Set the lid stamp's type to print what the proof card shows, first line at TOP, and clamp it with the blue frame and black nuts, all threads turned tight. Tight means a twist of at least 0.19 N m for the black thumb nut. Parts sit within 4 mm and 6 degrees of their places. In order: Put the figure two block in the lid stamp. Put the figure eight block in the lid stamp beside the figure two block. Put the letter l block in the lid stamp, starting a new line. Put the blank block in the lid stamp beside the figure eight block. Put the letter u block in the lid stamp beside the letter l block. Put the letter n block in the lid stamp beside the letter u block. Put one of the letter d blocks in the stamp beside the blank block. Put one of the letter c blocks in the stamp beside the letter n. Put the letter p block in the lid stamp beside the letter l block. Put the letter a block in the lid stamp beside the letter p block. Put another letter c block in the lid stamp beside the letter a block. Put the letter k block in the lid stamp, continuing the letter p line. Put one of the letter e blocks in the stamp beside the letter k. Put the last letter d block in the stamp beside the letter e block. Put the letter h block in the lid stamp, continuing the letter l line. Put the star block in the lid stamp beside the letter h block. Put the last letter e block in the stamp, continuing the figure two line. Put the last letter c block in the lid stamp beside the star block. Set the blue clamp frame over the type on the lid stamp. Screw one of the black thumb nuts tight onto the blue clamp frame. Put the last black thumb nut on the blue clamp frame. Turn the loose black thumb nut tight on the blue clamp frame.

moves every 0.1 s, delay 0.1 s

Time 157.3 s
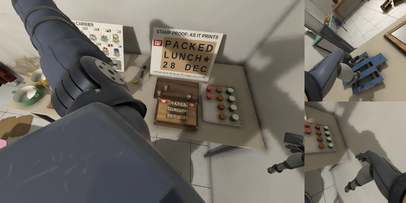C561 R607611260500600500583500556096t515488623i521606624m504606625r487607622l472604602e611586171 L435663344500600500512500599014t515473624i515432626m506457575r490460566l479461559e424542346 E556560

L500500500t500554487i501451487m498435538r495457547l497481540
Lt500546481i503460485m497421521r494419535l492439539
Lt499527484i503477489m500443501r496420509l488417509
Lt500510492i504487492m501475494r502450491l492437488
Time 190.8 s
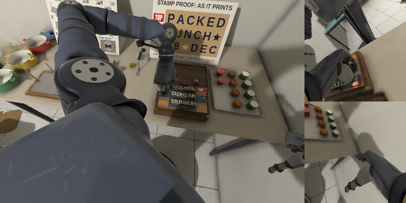C561 R607610260500600500583500556096t515488623i521606624m504606625r487607622l472604602e611585172 L511618335500600500503500600022t515478624i513425626m507457574r490460566l479461560e440554357 E556560

R500500499 L504500508
L508500507i498508499
R501501499 L512500506
L515500505i499511498
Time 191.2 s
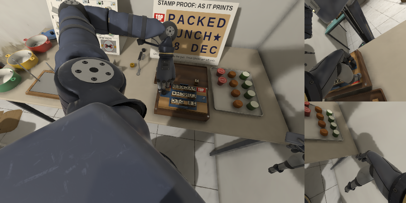C561 R608610260500600500583500556096t515488623i521606624m504606625r487607622l472604602e612585172 L512618337499600499504501600024t515478624i513423626m507457574r490460566l479461560e442555357 E556560

L518500504i498513498
L520501502501498498500i498514497
L521501500i497516497
R504502500 L522501498i496517497
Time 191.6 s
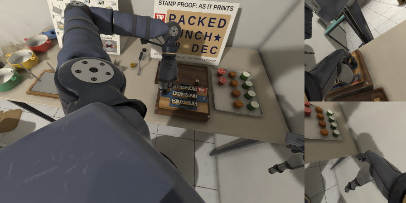C561 R608610260500600500583500556096t515488623i521606624m504606625r487607622l472604602e612585172 L514618337497600499506501600024t515478624i517422626m507457574r490460566l479461560e446556359 E556560

L521500496i495518497
L518500497i495522496
L504501497i501523496
R497499503 L494500495i499509498
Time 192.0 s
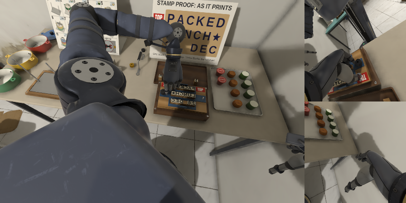C561 R607610259500600500583500556096t515488623i521606624m504606625r487607622l472604602e610585171 L518618335499600500504500600018t515478624i515433625m507457574r490460566l479461560e446557360 E556560

R496498502 L490499493i498493501
L489500494i498489502
L486502495i498486502
L483503498i499490502
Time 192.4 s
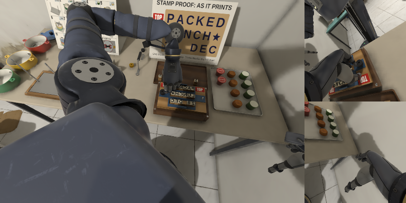C561 R607610260500600500583500556096t515488623i521606624m504606625r487607622l472604602e610585172 L517617333501600500503500600017t515478624i515435624m507457574r490460566l479461560e444556359 E556560

L486501502
R500500500
R502501499 Li500503500
Li501504499
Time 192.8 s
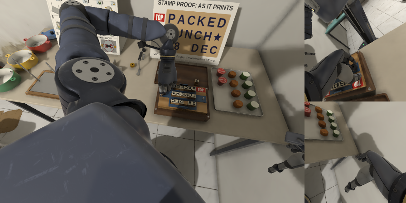C561 R607610260500600500583500556096t515488623i521606624m504606625r487607622l472604602e611585172 L513618333500600500503500600022t515478624i514425626m507457574r490460566l479461560e442555357 E556560

hold
hold
L498500503i500503500
L496499506
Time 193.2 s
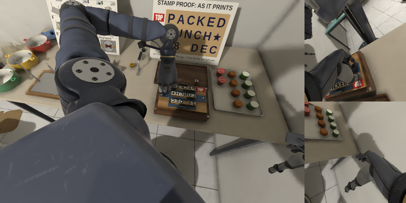C561 R607610260500600500583500556096t515488623i521606624m504606625r487607622l472604602e611585172 L513618333500600500503500600021t515478624i515427625m507457574r490460566l479461560e441555357 E556560

L496499509i500505500
L497500510i501506499
L501500510i501508499
L504500509i501509499
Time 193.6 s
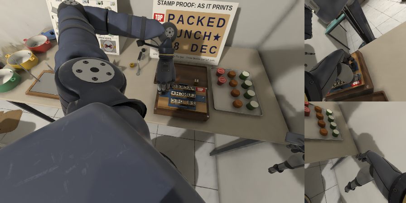C561 R607610260500600500583500556096t515488623i521606624m504606625r487607622l472604602e611585172 L511618336500600500503500600023t515478624i515424626m507457574r490460566l479461560e440554357 E556560

L508500508
L510500506i499507499
L512500503i499505499
L514500501
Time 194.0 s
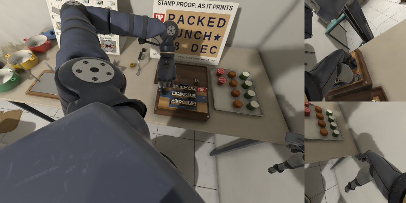C561 R608610260500600500583500556096t515488623i521606624m504606625r487607622l472604602e611585172 L514618339499600500504500600017t515478624i517435625m507457574r490460566l479461560e444556358 E556560

L513500497i498496500
L510500494i497492501
L507500492i497489502
L505501491i497488502
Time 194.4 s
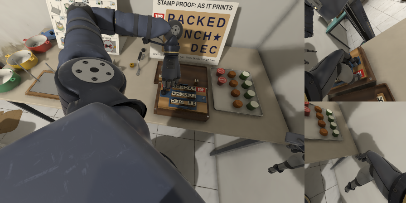C561 R607610260500600500583500556096t515488623i521606624m504606625r487607622l472604602e611585171 L517618338499600500503500600015t515478624i516439623m507457574r490460566l479461560e446557359 E556560

L502501490i497486502
L498501489i497484502
L494501489i497483502
L491501490i498485501
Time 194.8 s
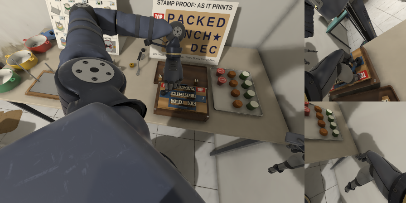C561 R607610260500600500583500556096t515488623i521606624m504606625r487607622l472604602e610585171 L519618335500600500503500600018t515478624i515434624m507457574r490460566l479461560e446557359 E556560

R499499499 L490500494
L491500497i501502500
L492500500i502508500
L492500502i502508500
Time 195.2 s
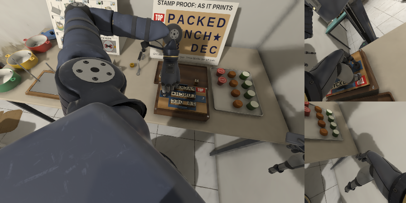C561 R607610260500600500583500556096t515488623i521606624m504606625r487607622l472604602e611585171 L515618333500600500503500600025t515478624i513420625m507457574r490460566l479461560e444556358 E556560

L492500504i501507500
L492500506
L495500508i501508499
L498500509i501509499
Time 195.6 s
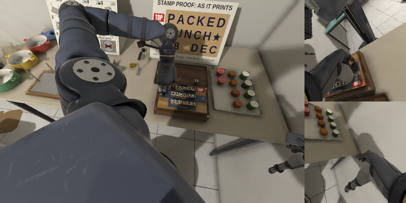C561 R607610260500600500583500556096t515488623i521606624m504606625r487607622l472604602e611585172 L512618334500600500503500600023t515478624i514424626m507457574r490460566l479461560e440555357 E556560

L502500509
L504500509i500508499
L507500508
L510500506
